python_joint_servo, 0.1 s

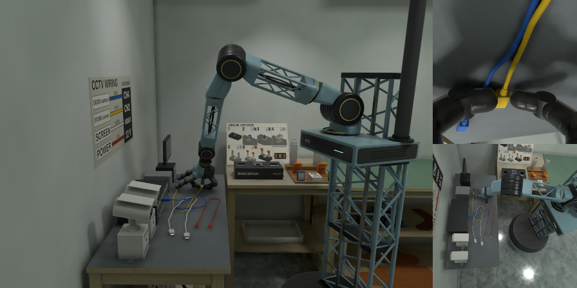R joints 9 65 -31 109 -5 1 6, 535 -466 9, -4 -48 -87, 93 -34 14, 13, tips 0 -20 157, 30 125 157, 0 16 160, -30 124 157. Torso joints 607. Camera 1002 1165 611, -31 -93 -21, -95 32 1
arm.servo_j([0.155, 1.131, -0.539, 1.903, -0.080, 0.018, 0.097])
arm.gripper.move(0.013)
arm.move_thumb(0.000, -0.020, 0.157)
arm.move_index(0.030, 0.125, 0.157)
arm.move_middle(0.000, 0.016, 0.160)
arm.move_ring(-0.030, 0.124, 0.157)
torso.move(0.607)

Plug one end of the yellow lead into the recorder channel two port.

arm.servo_j([0.154, 1.138, -0.540, 1.900, -0.077, 0.008, 0.100])
arm.gripper.move(0.009)
arm.move_thumb(0.000, -0.019, 0.157)
arm.move_index(0.030, 0.124, 0.158)
arm.move_middle(0.000, 0.012, 0.158)
arm.move_ring(-0.030, 0.124, 0.158)
